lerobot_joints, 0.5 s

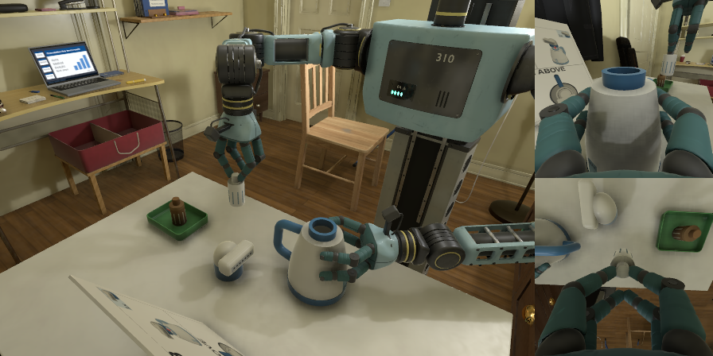R joints 88 45 -84 95 -91 95 -52, 503 -195 180, 1 0 -100, 21 -98 0, 12, tips 18 -16 130, 19 13 130, -19 6 128, -19 -6 128. L joints 6 38 -44 108 -146 -5 -94, 493 27 101, 71 -71 0, -71 -71 0, 69, tips 18 42 131, 19 -43 131, -19 -56 131, -19 56 131. Torso joints 648. Base. Camera 882 264 522, -61 -60 -52, -71 71 1
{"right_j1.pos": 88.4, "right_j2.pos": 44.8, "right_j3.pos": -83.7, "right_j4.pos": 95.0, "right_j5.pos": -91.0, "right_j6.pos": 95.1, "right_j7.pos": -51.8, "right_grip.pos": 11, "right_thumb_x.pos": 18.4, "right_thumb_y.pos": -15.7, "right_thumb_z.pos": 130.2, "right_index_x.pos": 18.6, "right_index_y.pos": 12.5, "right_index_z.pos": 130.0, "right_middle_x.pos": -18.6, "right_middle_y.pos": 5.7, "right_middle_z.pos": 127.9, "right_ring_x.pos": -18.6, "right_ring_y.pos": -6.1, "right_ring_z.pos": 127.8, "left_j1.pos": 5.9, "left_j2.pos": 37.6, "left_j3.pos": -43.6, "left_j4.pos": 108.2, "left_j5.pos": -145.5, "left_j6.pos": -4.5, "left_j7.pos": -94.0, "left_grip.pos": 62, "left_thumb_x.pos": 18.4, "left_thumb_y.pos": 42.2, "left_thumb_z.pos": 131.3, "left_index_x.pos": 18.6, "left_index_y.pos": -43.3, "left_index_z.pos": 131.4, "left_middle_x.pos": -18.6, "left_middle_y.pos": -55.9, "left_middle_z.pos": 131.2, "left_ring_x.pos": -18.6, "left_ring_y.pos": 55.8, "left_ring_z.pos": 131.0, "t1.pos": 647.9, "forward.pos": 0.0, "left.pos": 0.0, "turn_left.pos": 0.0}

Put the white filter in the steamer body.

{"right_j1.pos": 90.6, "right_j2.pos": 39.6, "right_j3.pos": -82.5, "right_j4.pos": 93.8, "right_j5.pos": -89.4, "right_j6.pos": 97.7, "right_j7.pos": -47.7, "right_grip.pos": 0, "right_thumb_x.pos": 18.4, "right_thumb_y.pos": -7.5, "right_thumb_z.pos": 127.4, "right_index_x.pos": 18.6, "right_index_y.pos": 0.6, "right_index_z.pos": 125.0, "right_middle_x.pos": -18.6, "right_middle_y.pos": -0.4, "right_middle_z.pos": 125.0, "right_ring_x.pos": -18.6, "right_ring_y.pos": 0.0, "right_ring_z.pos": 125.0, "left_j1.pos": 6.3, "left_j2.pos": 37.2, "left_j3.pos": -43.7, "left_j4.pos": 107.8, "left_j5.pos": -145.5, "left_j6.pos": -4.4, "left_j7.pos": -94.0, "left_grip.pos": 49, "left_thumb_x.pos": 18.5, "left_thumb_y.pos": 15.2, "left_thumb_z.pos": 127.8, "left_index_x.pos": 16.6, "left_index_y.pos": -2.4, "left_index_z.pos": 121.4, "left_middle_x.pos": -20.6, "left_middle_y.pos": -16.9, "left_middle_z.pos": 129.2, "left_ring_x.pos": -20.6, "left_ring_y.pos": 19.8, "left_ring_z.pos": 130.1, "t1.pos": 647.9, "forward.pos": 0.0, "left.pos": 0.1, "turn_left.pos": 0.0}
